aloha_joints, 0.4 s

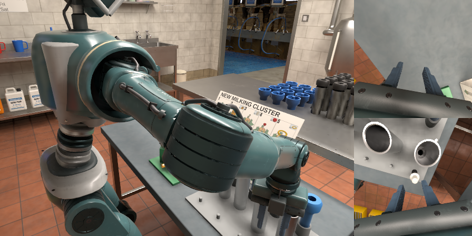R joints 74 98 -99 110 -97 66 -16, 297 -490 127, -1 1 -100, 51 -86 -1, 40. L joints 94 72 -118 117 80 -68 -82, 369 329 135, 0 0 -100, 79 -62 0, 46. Torso joints 430. Base. Camera -132 -722 601, 50 76 -40, 84 -55 1
[1.644, 1.252, -2.052, 2.035, 1.404, -1.194, -1.430, 0.42, 1.292, 1.702, -1.728, 1.926, -1.687, 1.158, -0.286, 0.36, 0.430, 0.000, 0.000, 0.000]

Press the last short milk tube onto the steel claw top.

[1.642, 1.251, -2.051, 2.034, 1.404, -1.193, -1.430, 0.42, 1.276, 1.701, -1.743, 1.916, -1.702, 1.120, -0.288, 0.36, 0.430, 0.000, 0.000, 0.000]
